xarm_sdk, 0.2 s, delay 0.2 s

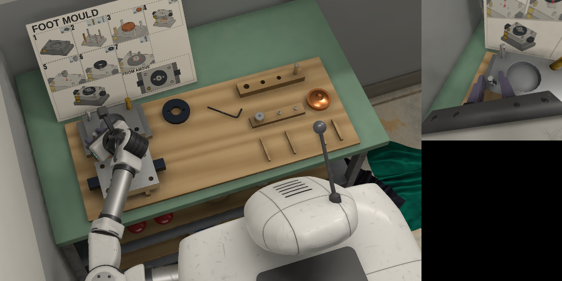R 746 304 79, 62 38 -68, 52 -86 0, 30. Base. Camera -196 278 1684, 46 -15 -88, -30 -95 1
arm.set_servo_cartesian([746.0, 303.6, 78.7, 180.0, -46.8, 31.1])
arm.set_gripper_position(230)
base.move(0.0, 0.0, 0.0)

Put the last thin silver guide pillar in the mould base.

arm.set_servo_cartesian([747.9, 286.6, 126.1, 179.9, -46.9, 29.6])
arm.set_gripper_position(270)
